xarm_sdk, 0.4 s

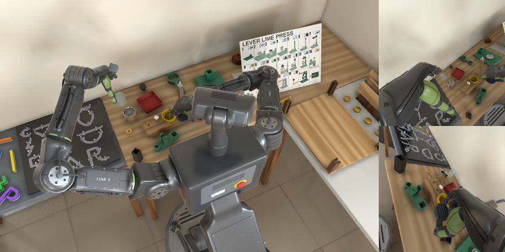R 362 -16 121, 1 0 -100, 76 65 0, 27, tips 16 18 107, 16 77 108, 6 45 64, -10 43 57, -22 42 52. L 398 229 411, -7 -25 -96, -96 27 0, 96, tips 15 12 123, 21 -106 124, 4 -106 125, -13 -107 122, -28 -104 102. Base. Camera -429 274 1309, 52 -21 -83, -41 -91 -3
right.set_servo_cartesian([361.7, -15.6, 121.0, 179.8, 0.5, 130.6])
right.set_gripper_position(242)
right.move_thumb(16.1, 18.2, 106.8)
right.move_index(16.4, 76.5, 107.6)
right.move_middle(6.2, 44.5, 63.5)
right.move_ring(-9.8, 42.9, 56.8)
right.move_little(-22.1, 41.7, 51.8)
left.set_servo_cartesian([397.9, 228.5, 411.1, -179.7, -15.2, -105.5])
left.set_gripper_position(850)
left.move_thumb(15.0, 12.0, 123.1)
left.move_index(21.1, -105.7, 124.2)
left.move_middle(4.0, -106.2, 125.3)
left.move_ring(-12.5, -106.9, 121.5)
left.move_little(-28.1, -104.4, 102.2)
base.move(0.0, 0.0, 0.0)

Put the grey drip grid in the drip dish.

right.set_servo_cartesian([385.8, -109.7, 119.5, 180.0, 0.5, 130.6])
right.set_gripper_position(110)
right.move_thumb(15.9, 25.0, 104.7)
right.move_index(17.7, 67.5, 104.7)
right.move_middle(6.2, 44.5, 63.4)
right.move_ring(-9.8, 43.0, 56.5)
right.move_little(-21.8, 41.7, 51.8)
left.set_servo_cartesian([397.7, 228.4, 411.2, -179.8, -15.1, -105.5])
base.move(0.0, -0.1, 0.0)
